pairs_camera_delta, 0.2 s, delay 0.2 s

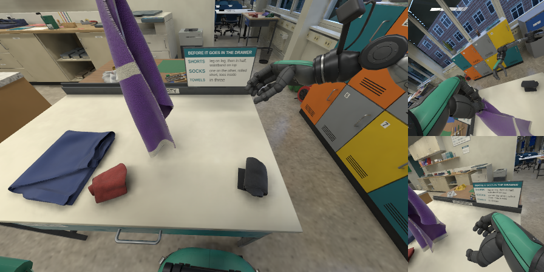R 141 -120 382, -71 54 45, -14 -73 66, 44, tips 15 17 124, 21 76 126, 4 76 126, -13 77 122, -27 79 109. L -170 -304 194, 22 62 76, -91 40 -7, 0, tips 22 -40 125, 21 -56 127, 3 -46 124, -12 -47 122, -28 -49 109. Base. Head 6 36. Camera 1231, -2 -68 -73

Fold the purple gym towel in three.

R: position x=-26 y=-14 z=-11 rotation rx=-1.8 ry=-3.1 rz=+9.6 grip=+1 thumb thumb_x=+0 thumb_y=+0 thumb_z=+0 index index_x=+0 index_y=+0 index_z=+0 middle middle_x=+0 middle_y=+0 middle_z=+0 ring ring_x=+0 ring_y=+0 ring_z=+0 little little_x=+0 little_y=+0 little_z=+0 | L: position x=+3 y=-24 z=-22 rotation rx=+1.0 ry=+5.1 rz=+4.1 thumb thumb_x=-1 thumb_y=-39 thumb_z=-22 index index_x=-3 index_y=+29 index_z=-13 middle middle_x=+2 middle_y=+7 middle_z=-4 ring ring_x=+0 ring_y=+0 ring_z=+0 little little_x=+0 little_y=+0 little_z=+0 | base forward=+0 left=+0 turn_left=+0.0 | head pan=-0.1 tilt=+0.0
